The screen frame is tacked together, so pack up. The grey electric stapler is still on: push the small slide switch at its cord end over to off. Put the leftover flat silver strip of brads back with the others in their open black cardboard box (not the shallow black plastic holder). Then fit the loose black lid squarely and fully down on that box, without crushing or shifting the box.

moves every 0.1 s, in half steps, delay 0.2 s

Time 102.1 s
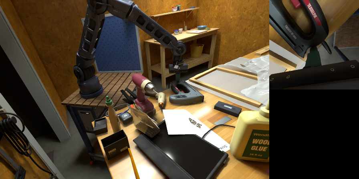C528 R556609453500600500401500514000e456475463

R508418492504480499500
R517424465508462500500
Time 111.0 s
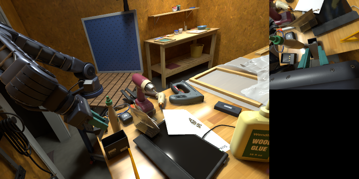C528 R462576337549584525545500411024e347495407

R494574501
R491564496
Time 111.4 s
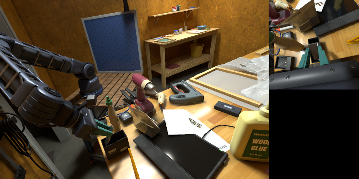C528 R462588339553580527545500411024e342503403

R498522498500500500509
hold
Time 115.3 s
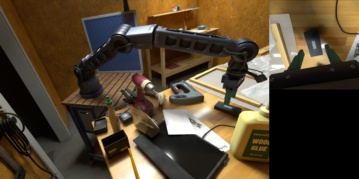C528 R595600381500600500425500434063e482523430

R500500500
R500504500
R500518500
R500534498
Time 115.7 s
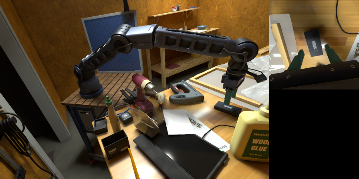C528 R595600381500600500425500434063e482523430

R498548498
R498554498e501518485
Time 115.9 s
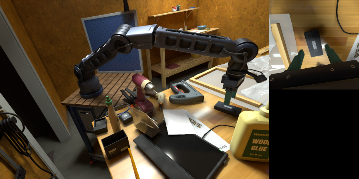C528 R595601381500600500425500434063e482523430

R498548500
R500538500
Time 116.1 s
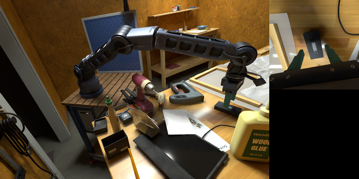C528 R595605380500600500425500434063e482524430

R500522502
hold
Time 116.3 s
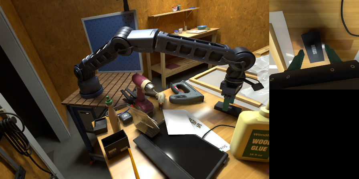C528 R595610380500600500425500434063e482526428

hold
R500500500500500500497
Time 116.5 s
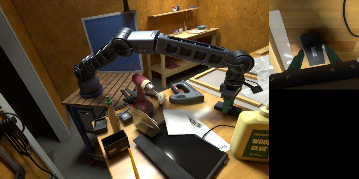C528 R595612380500600500425500434063e482527428

hold
hold
hold
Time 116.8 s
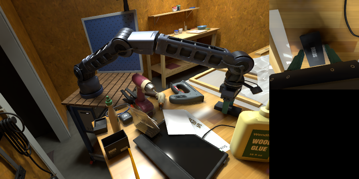C528 R595613380500600500425500434063e482527428

R500500500500500500497
hold
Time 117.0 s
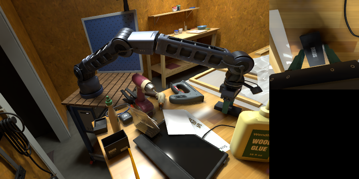C528 R595613380500600500425500434060e482527428

R500498500500500500497
hold
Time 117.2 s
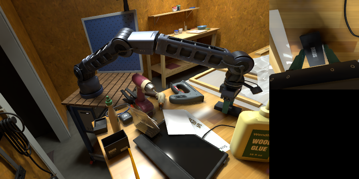C528 R595613380500600500425500434057e482527428

R500498500500500500497
R500500500
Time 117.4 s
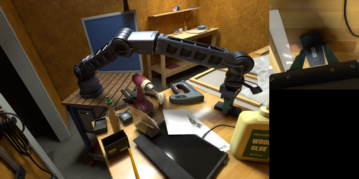C528 R595613380500600500425500434054e482527428

R500500500500500500497
hold
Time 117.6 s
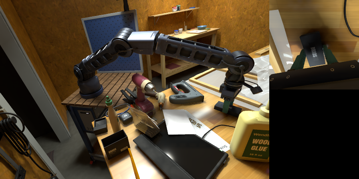C528 R595613380500600500425500434049e482527428

hold
R500500500500500500497
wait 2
R496480499
R488458494500496500500
R467434483500488500500
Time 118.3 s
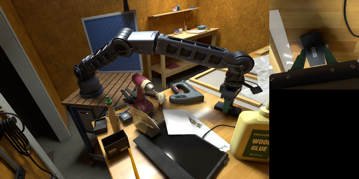C528 R595613380500600500425500434049e482527428

R442422472500478500500
R417412459500472500500
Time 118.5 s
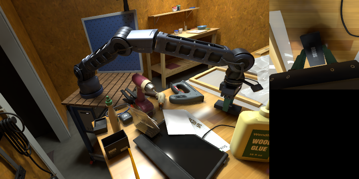C528 R594608380500600500426500433049e481526428

R401408453500466500500
R390410449500464500500
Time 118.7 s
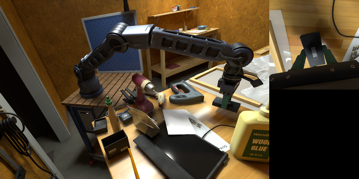C528 R589601377500600500431500428049e477520427

R384414449500464502500
R380420449500464502500
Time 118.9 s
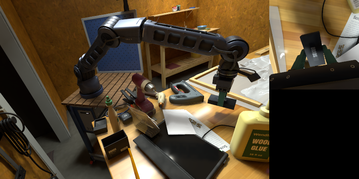C528 R580593373500600500439500421049e470513425

R378426450500464502500
R374430451502464500500
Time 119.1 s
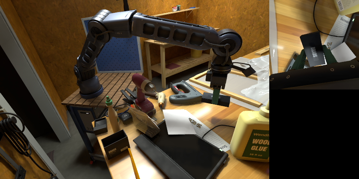C528 R567584367500600500450500413049e457501423

R372436449502464500500e392440486
R370440450500464500500e393444488
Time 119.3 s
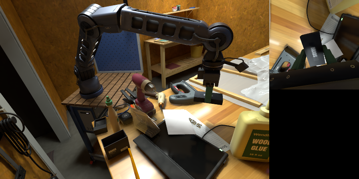C528 R558579364500600500458500409049e452498422

R368446450500464502500
R364450451500464502500
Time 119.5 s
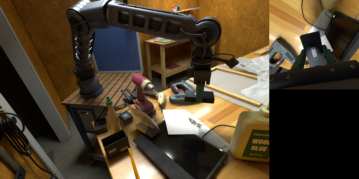C528 R547574359501600500468500405049e442492421

R362456451500466502500
R362462451500466500500
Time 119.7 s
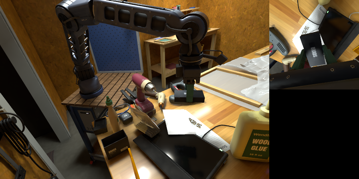C528 R535569355500600500479500402049e433487420

R360468452500464500500
R358476452500464500500
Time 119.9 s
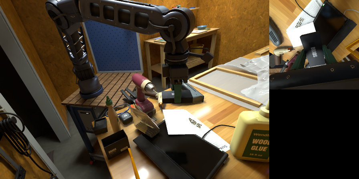C528 R523565351500600500489500401049e424483420

R357484457500464500500
R355496459500464502500
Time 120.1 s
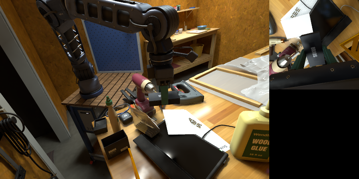C528 R511563346500600500501500400049e415480421

R354510463500464502500
R358532469500464500500
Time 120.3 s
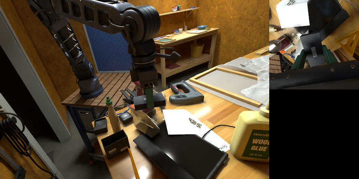C528 R498561343500600500512500401049e407477422

R366552477500464500500
R389582490500466500500e429500494
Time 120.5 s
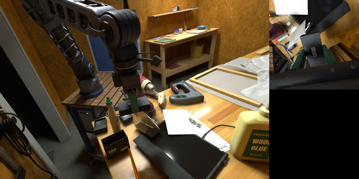C528 R485563339500600500523500403049e399474423

R415606503500468502500e443510484
R448612514500478500500
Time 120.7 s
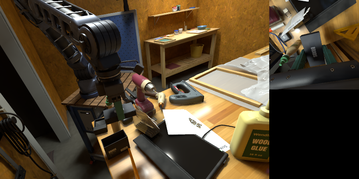C528 R473568337500600500533500406049e392473424

R473604518500488500500
R491580514
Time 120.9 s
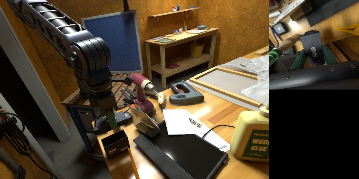C528 R465580338500600500544500410049e384475422

R497556507
R498530502
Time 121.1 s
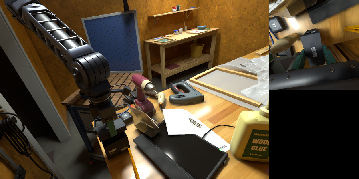C528 R464586339500600500545500411049e384475421

R500512500
hold
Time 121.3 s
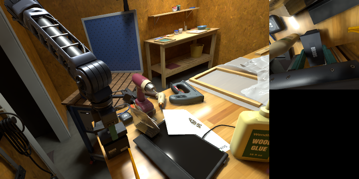C528 R464592340500600500545500411049e384477419

hold
hold
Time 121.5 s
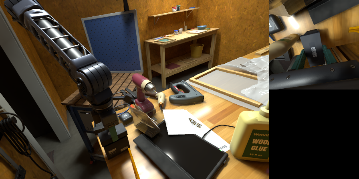C528 R464592340500600500545500411049e384477419

R500502500
R500506500
R500510500
R500512500
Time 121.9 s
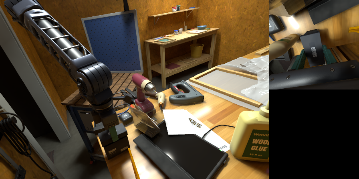C528 R464592340500600500545500411049e384477419

R500512500
R500514500
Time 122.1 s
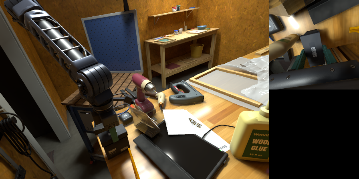C528 R464593340500600500545500411049e384477418

R500514500
R500514500
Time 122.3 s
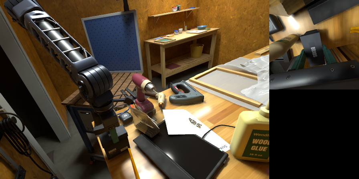C528 R464594340500600500545500411049e385478418

R500514502
R500514502
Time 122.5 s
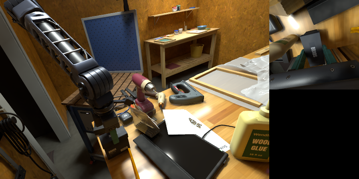C528 R464596340500600500545500411049e385478417

R500514500
R500514500
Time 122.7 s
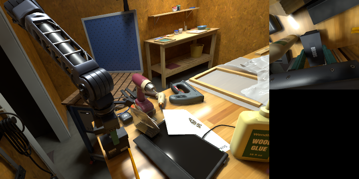C528 R464597340500600500545500411049e385478417

R500514500
R500512500
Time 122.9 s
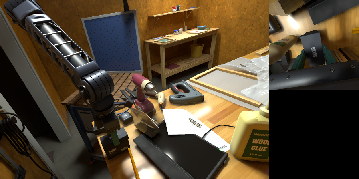C528 R464598340500600500545500411049e385479416

R500512500
R500498500
